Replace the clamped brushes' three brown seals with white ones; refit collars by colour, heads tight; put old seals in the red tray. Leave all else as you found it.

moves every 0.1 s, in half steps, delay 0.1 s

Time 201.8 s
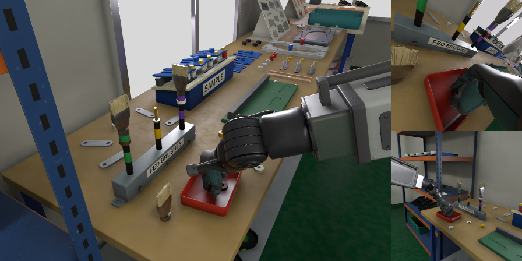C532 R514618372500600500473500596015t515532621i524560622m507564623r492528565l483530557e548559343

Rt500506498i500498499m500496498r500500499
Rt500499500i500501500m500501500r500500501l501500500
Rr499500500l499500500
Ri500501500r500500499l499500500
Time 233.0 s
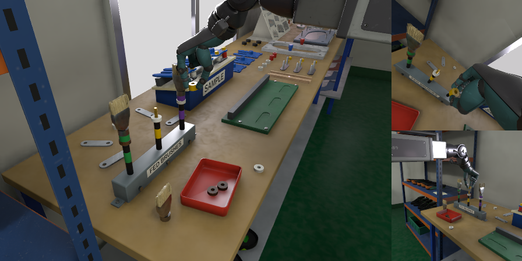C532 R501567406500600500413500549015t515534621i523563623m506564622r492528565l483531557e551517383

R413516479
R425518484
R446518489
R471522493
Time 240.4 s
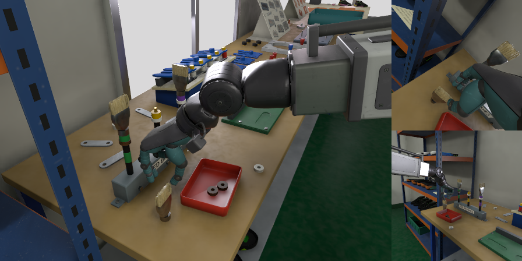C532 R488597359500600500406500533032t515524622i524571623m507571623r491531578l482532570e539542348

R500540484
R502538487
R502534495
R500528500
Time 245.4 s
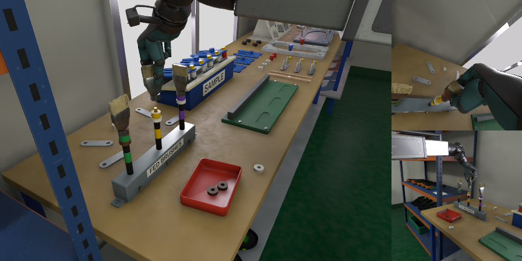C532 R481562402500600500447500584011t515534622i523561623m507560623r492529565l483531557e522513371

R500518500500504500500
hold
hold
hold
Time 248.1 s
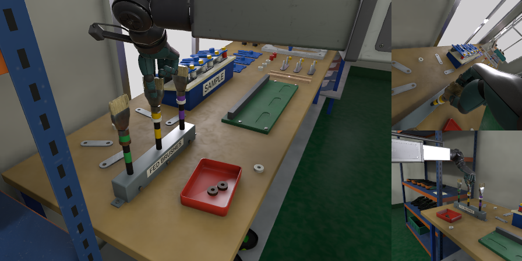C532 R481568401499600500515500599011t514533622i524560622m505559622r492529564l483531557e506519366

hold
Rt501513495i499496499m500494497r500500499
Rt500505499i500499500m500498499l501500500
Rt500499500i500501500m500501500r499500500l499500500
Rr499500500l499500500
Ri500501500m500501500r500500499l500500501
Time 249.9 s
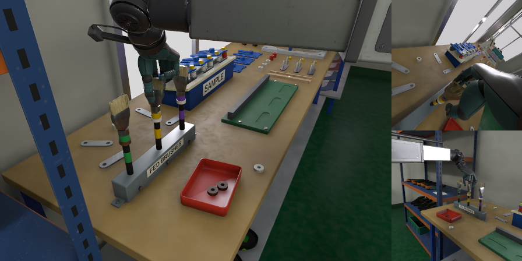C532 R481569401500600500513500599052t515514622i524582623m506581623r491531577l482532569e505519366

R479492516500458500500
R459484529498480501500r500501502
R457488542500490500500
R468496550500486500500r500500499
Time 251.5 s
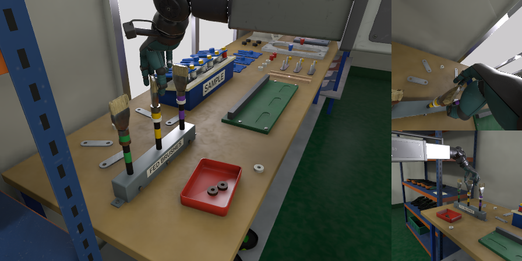C532 R480566404500600500451500587052t513514622i524581623m506581623r491532579l482533570e521517373

R449502507500482500500
R454500528500482500500t503500500
R466500542498482501500
R480500547499480503500t501503499
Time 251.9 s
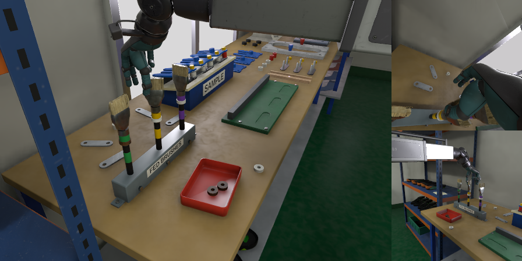C532 R470567406501600500440500580055t515511622i524581623m506581623r491532579l482533570e514517375

R502500545501480502500
R522500536500482500500t499503500
R537500518500482500500
R543500499500480500500t497501500
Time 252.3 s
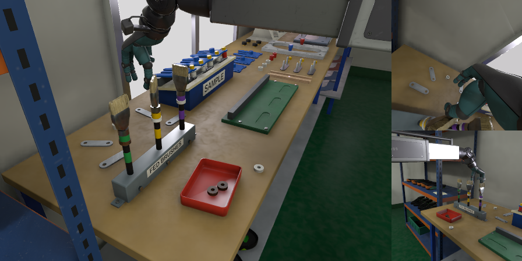C532 R472567414500600500429500570050t517516622i524581623m506581623r491532579l482533570e517517386

R544500480500480500500
R537500464498480501500t498498500
R520500453498482501500t499497500
R502500449500482500500
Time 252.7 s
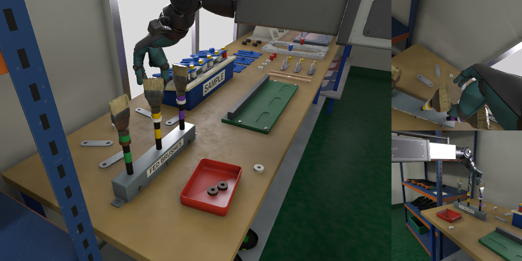C532 R479567407500600500419500559050t514516622i524581623m506581623r491532579l482533570e527517383

R480502456500482500500t501497500
R464502467500480500500t502497500
R450502484498480501500
R446500502498482501500
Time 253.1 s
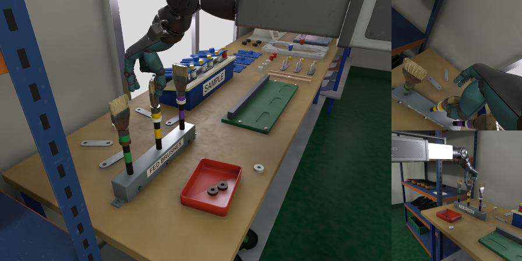C532 R473567400500600500412500547054t514512622i524581623m506581623r491532579l482533570e522518380

R452500521500482500500t502501500
R463500532500482500500
R478502523t500503500
R492502511t500503499
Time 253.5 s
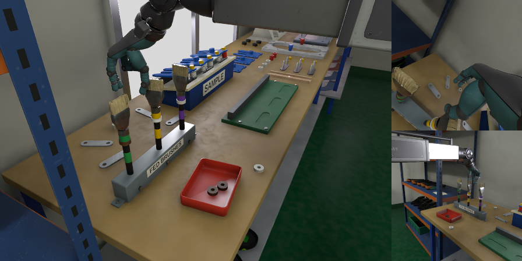C532 R465567404500600500407500537053t516513622i524581623m506581623r491532579l482533570e515517386

Rt499502500
Rt499500500
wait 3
R502500504
Rt499499500
hold
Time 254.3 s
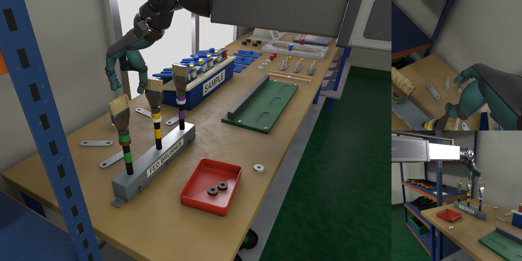C532 R465567404500600500407500537051t516515622i524581623m506581623r491532579l482533570e515518386

hold
R505500518500492500500
R511500533500484500500t498498501
R524500532500480500500
R538500520500480500500t497499500
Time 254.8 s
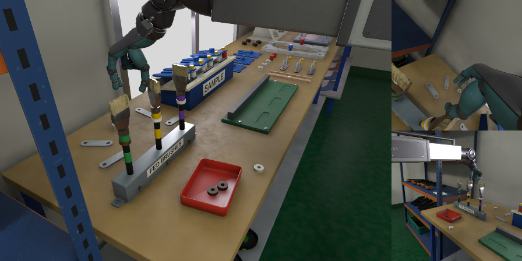C532 R466567407500600500406500533052t516514622i524581623m506581623r491532579l482533570e516518390

R549498503498480501500
R549498485498480501500
R540500469500480500500t499498500
R526502456500480500500t500498500
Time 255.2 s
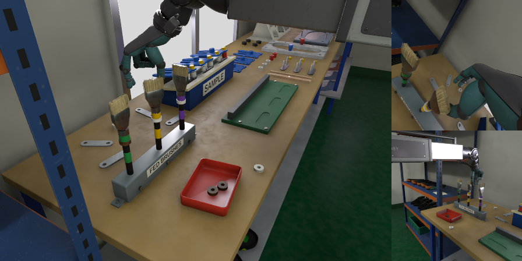C532 R475567408500600500402500519051t513515622i524581623m506581623r491532579l482533570e525517394

R504502452500482500500t501497500
R484500454499482498500t502498500
R465500465499480498500t503499500
R453500476498480501500
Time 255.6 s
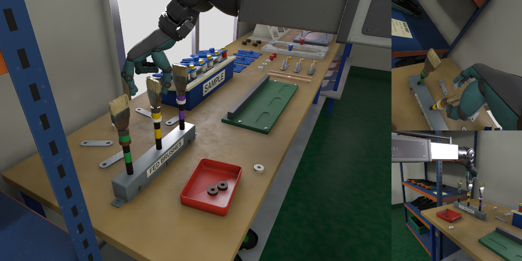C532 R477567399500600500400500505054t512512622i524581623m506581623r491532579l482533570e527518389

R447502495498482501500t503501500
R452502513500482500500t502502500
R466500530500482500500t501503500
R484500538498482501500t499503499
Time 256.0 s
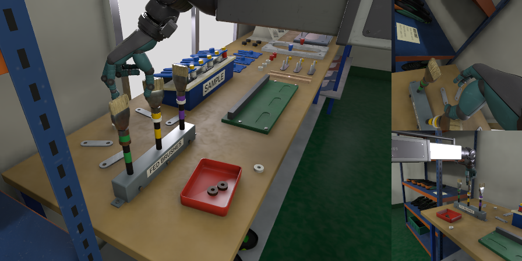C532 R467567396501600500400501491054t517512622i524581623m506581623r491532579l482533570e516518391

R506500540498480501500
R526500536500480500500t497501499
R546500525500482500500t497499500
R553500510500482500500
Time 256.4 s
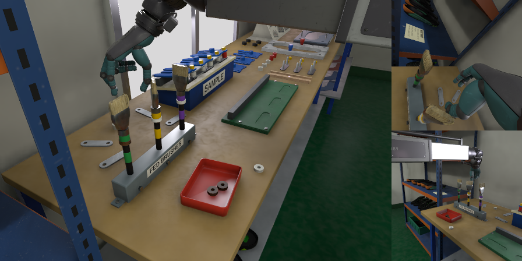C532 R467567403500600500403500478050t517516621i524581623m506581623r491532579l482533570e515517400

R552500492500480500500t499498500
R543500474500480500500
R526500461500482500500
R512500455498482501500t501498500
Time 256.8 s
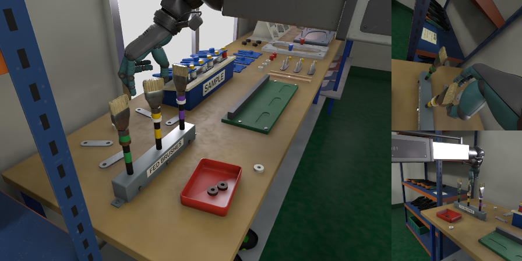C532 R478567401500600501407500463051t513515621i524581623m506581623r491532579l482533570e524518400

R504502475t502499500
R503502501499494498500t503500500
R507506526499484498500t504501500
R510510535500466500500
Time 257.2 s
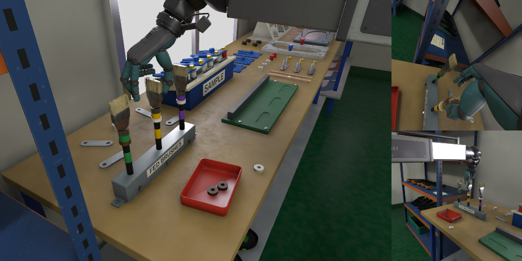C532 R479567397500600500410500456052t514514621i524581623m506581623r491532579l482533570e524518399

R508510527500440500500t500500501
R502504512500426500500
R498500505500446500500
R499498503499478498500
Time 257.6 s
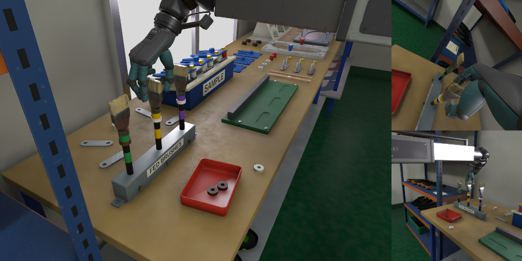C532 R481569401500600500432500426052t516514622i524581623m506581623r491532579l482533570e518519410

R501498502499496498500
hold
hold
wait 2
R499500498t500503500i500499500m500496500
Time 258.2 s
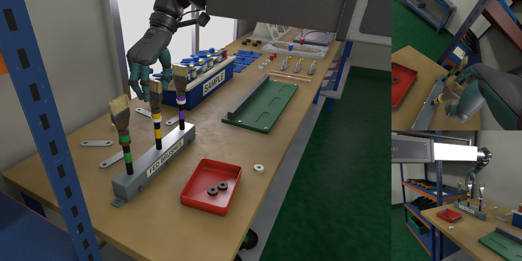C532 R481569402500600500440500420052t515514622i524581623m506581623r491532579l482533570e515519412

R497500495t500507500i500495500m500493500
Rt500510500i500492500m500490500
Rt499509500i500490500m500489500
Rm500495500
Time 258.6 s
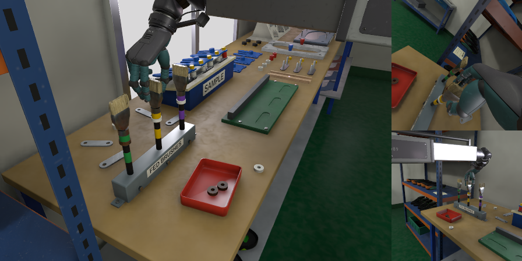C532 R480569401500600500440500420038t515521622i524575623m506573623r491532579l482533570e515519411

Rt500504500i500493500m500495500
Rt500503500i500494500m500497500
Rt500504500m500497500
Rt500504499i499496499m500498499
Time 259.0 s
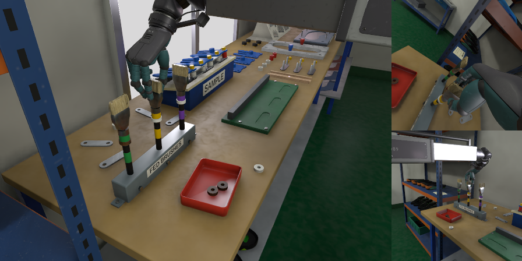C532 R480569401500600500440500420024t515527622i524566623m506566623r491532579l482533570e515519411

Rt501513496i499492499m500493498r500499496l501499498
Rt500502500i500495499m500497500r500500499l500500501
Rm500497501l500500501
Rt500502500i499500500m499500500
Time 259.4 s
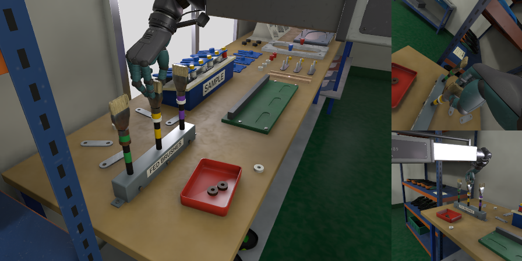C532 R480569401500600500440500420015t515531622i524561623m506561623r491532578l482532570e515519411

Rt502516494i498493498m499493497r500499497l501500498
Rt504528487i498486496m499487494r500499496l501499496
Rt504531484i498484494m499485492r500499496l502499496
Rt504531484i498483494m499485492r500499496l502499496
R501500502500522500500i497483494m500484492r500499496l502500496
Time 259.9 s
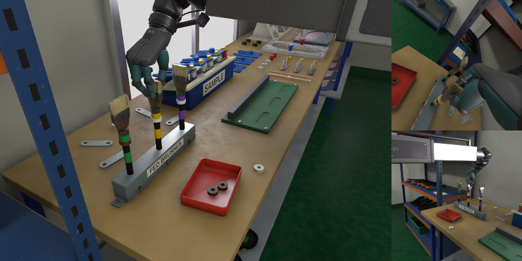C532 R480569401500600500440500420010t515534621i523560622m505560622r492531575l483531566e515519411

R499500503500558500500m501485493r500499496l501499496
R501500502500582500500r500499496l501499496
R501500502500590500500m498484492r500499496l500499496
R502500504500592500500
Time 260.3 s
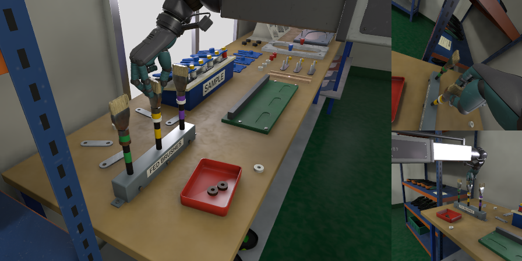C532 R480569401501600500409501459010t513534621i523558622m507561622r492529570l484530560e525519402

R502500504500594500500t507531484m498483491r500499496
R502500504501592502500m499482491r500500496l500501499
R503500505503592501500
R503500505502592499500i498486495m497480490r500500496l500501499
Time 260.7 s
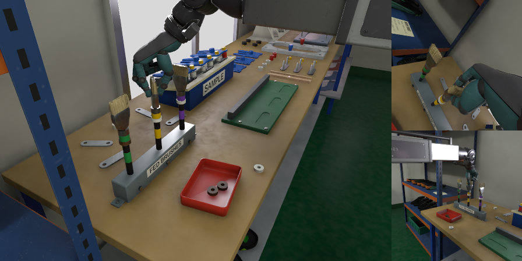C532 R480569401500600499403500523010t510535620i523557622m511563623r492529567l483531558e530519387

R505500504502592499500t511530484m494478489
R505500504502570499500
R505500504502536499500t514530484i497488496m495476488r500500498
Rt516531484m499479490
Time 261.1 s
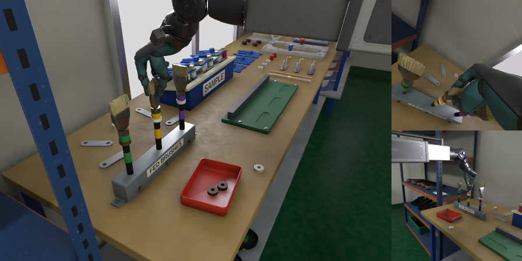C532 R480569401499600500423499564010t508535620i523556621m506564623r492529565l483531557e528519376

hold
Rt516530485i499489496m498477489
Rt507515494i499495498m496488495r500500499
Rt499500500i499500500m499500500r500500501
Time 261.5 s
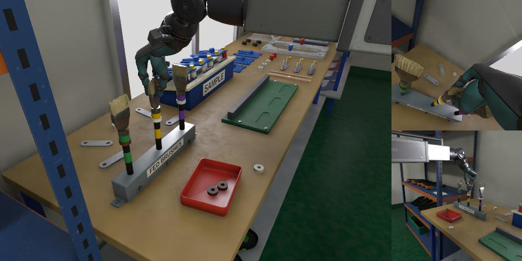C532 R480569401499600500423499564011t509534621i523556621m505565624r492529564l483531557e528519376

Rt499500500i499500500m501500500r499500500
Rt499499500i499500500m500500499r500500499
Ri500499500m500499499r500500499
Rt500498500i499500500m500500499
Rt501495500i500505501m500503499r500500501l500500501
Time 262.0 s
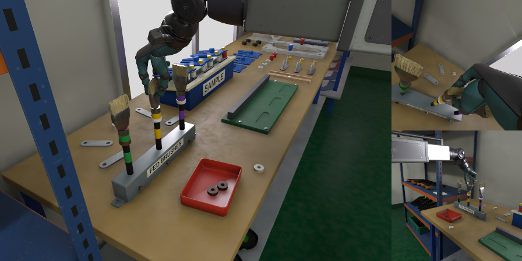C532 R481568401500600500424499565015t508533621i522559622m508568624r492529565l483531557e528519376

Rt504492501i500512501m499507499r500501506l500500506
Rt505490501i501516500m499510499l500500505
Rt505490501i501514500m499510500l500501507
Ri501507499m499504500r499501503l500500504
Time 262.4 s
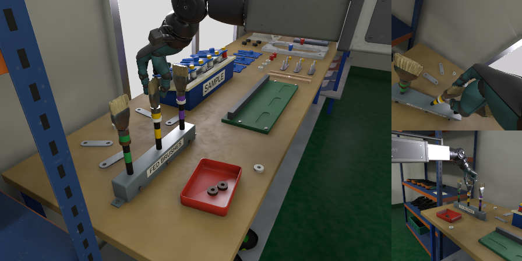C532 R481569401500600500424500565031t511526622i523570624m507574623r492529570l483531561e528519376

Ri501502500m499500500r499501503l500500506
Rt501499500m500497500r499501503l500500505
Ri500499500r500501503
R499490503r500501503
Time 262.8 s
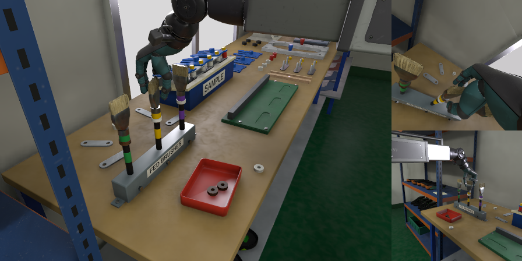C532 R481569401500600500424500565043t514519622i524577623m506578623r491530574l482531567e528519376

R501472502500498500500l500501502
R498456496500494500500l500501502
R493446488500492500500r500500501l500501502
R481446465498490501500
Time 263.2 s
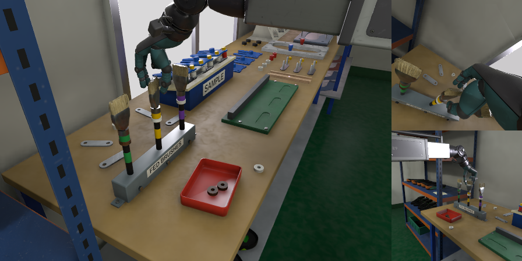C532 R481564401500600500423500563042t515519622i524576623m506576623r491531578l482532569e528515376

R466454439498486501500
R458466423500484500500
R457476421500486500500
R462486430499488498500
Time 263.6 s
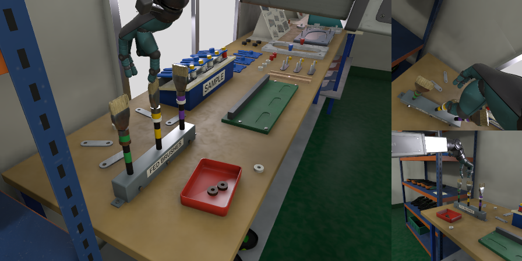C532 R474553388500600500417500555042t515519622i524576623m507576623r491531578l482532570e522506366

R468494442497490499500
R479504461498492501500
R490516482
R497516495500498500500
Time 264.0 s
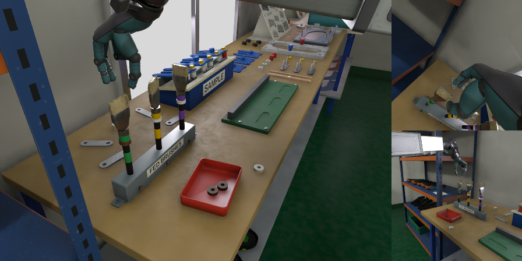C532 R468552377500600500413500550042t515519622i524576623m507576623r491531578l482532570e518505360

hold
hold
R500500504
hold
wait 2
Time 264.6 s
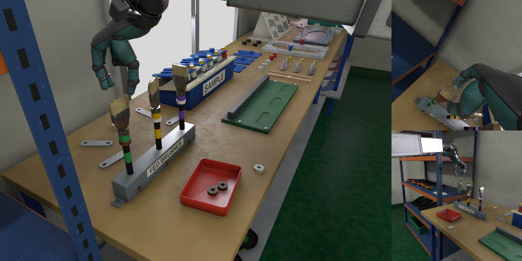C532 R468554376500600500413500549042t515519622i524576623m507576623r491531578l482532570e518507359

R499518503t500502500i500498500m500498500
R496538505t500505500i500496500m500495500
R494548506i500496500
R494546506t501505499i500498500m500498500r500500499
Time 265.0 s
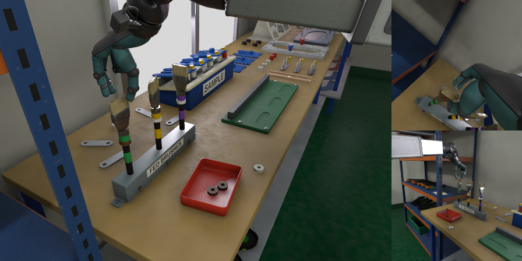C532 R467559376500600500413500549036t515522622i524573623m506573623r491531578l482532570e518510359

R497538504t501515496i499493499m500493498r500499496l501500498
R499532503t500501500i500499500m500499500r500500499l500500501
R501524502t501508498i500495499m500495499r500499498l501500499
R501518502t499493502i501503500m500503501r500500501l500501502
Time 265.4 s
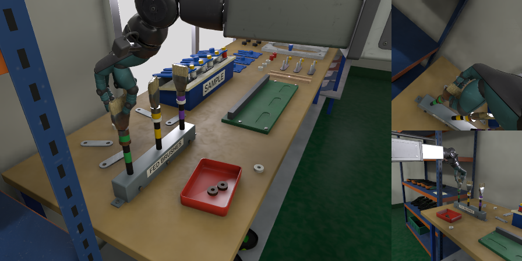C532 R467567377500600500413500549024t515530620i523569623m507569622r492531577l482532569e517517360

hold
Ri500503501m500503501
Rl500500501
hold
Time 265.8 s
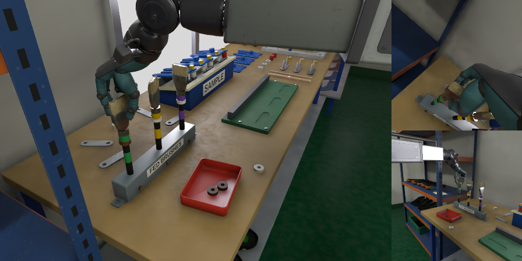C532 R467569377500600500413500549031t514525622i524571623m507571623r492531578l482533570e517519360

Rt501502500i500499500m500498500
Rt501505500i500495500m500495500
Ri500494500m500495500
Rt500505500i500494500m500495500
Rt500504500i500493499m500495500
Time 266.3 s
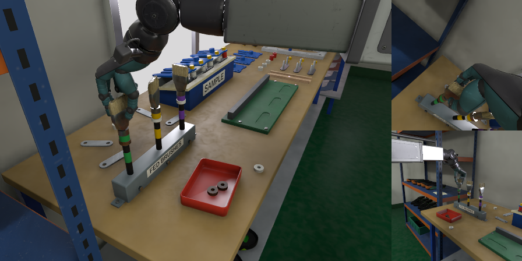C532 R467569377500600500413500549024t515528622i524567623m507567623r492531578l481532570e517519360

Rt500504500i500494499m500495500
Rt500504500i500495499m500495500
Rt500504500i500501500m500499500
Rt500501499i500501500m500499499
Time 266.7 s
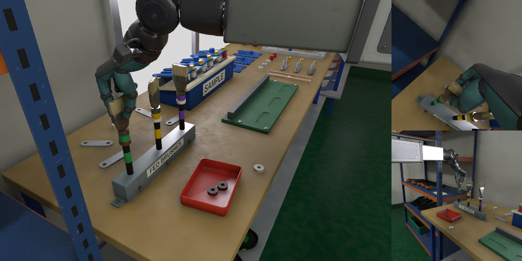C532 R467569377500600500413500549014t515533622i524562623m507562623r492531578l481532570e517519360

Rt501509496i499496499m499494497r500500498l501500499
Rt502517493i498490498m499489496r500499496l502499496
Rt502522491i498487497m499487495
R501500502500496500500r500499496l502499496
R501500502500472500500i498488497m499487495r500499496l502499496
